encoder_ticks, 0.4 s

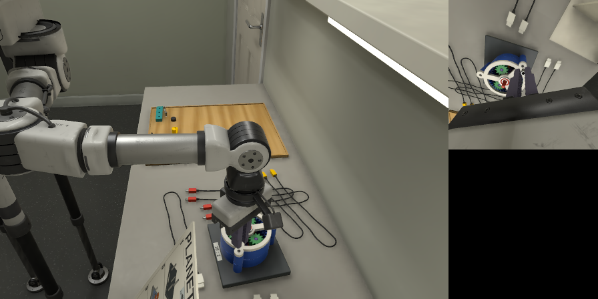R joints 83 95 -92 82 -85 89 52, 678 -395 121, 0 0 -100, -80 -60 0, 9. Torso joints 638. Base. Camera 587 -802 641, 11 80 -59, 99 -12 2
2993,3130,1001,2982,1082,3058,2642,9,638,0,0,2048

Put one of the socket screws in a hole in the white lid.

2992,3121,992,2988,1071,3045,2647,6,638,0,0,2048
